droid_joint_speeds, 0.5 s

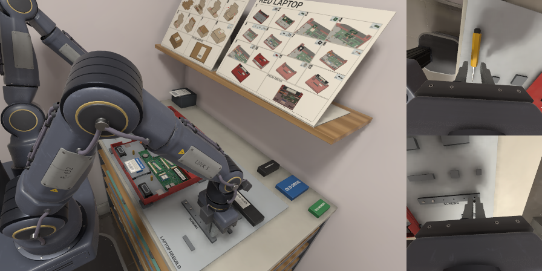R joints 13 25 -10 104 -20 46 -9, 422 -371 46, 0 0 -100, 1 -100 0, 5. L joints -1 12 -17 127 -25 40 103, 328 298 56, 0 0 -100, 99 14 0, 29. Torso joints 458. Base. Camera 134 -632 620, 53 64 -55, 81 -58 10

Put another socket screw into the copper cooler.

[-0.46, -0.07, 0.06, 0.18, -0.09, 0.07, 0.56, 1.00, 0.00, 0.00, 0.00, 0.00, 0.00, 0.00, 0.00, 0.74, 0.000, 0.000, 0.000, 0.000]
